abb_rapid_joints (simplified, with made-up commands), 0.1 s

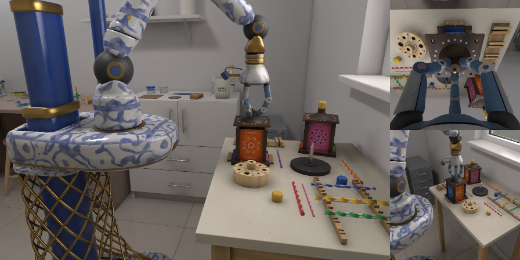R joints -33 22 -18 111 10 48 -50, 459 131 164, 0 1 -100, 50 87 1, 18, tips 0 -17 146, 15 8 146, -15 8 146. Torso joints 526. Base. Camera 463 -757 363, -20 94 -28, 98 21 -2
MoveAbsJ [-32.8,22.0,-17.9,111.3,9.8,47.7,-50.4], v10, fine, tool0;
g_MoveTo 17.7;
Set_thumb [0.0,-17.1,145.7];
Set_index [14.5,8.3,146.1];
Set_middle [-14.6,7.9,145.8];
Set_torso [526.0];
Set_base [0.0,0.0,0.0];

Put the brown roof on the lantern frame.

MoveAbsJ [-32.7,22.6,-17.7,111.6,10.0,47.0,-50.5], v30, fine, tool0;
g_MoveTo 2.8;
Set_thumb [0.0,-1.2,137.4];
Set_index [-6.5,-4.1,132.9];
Set_middle [5.5,-2.8,133.9];
Set_base [0.1,0.1,0.0];
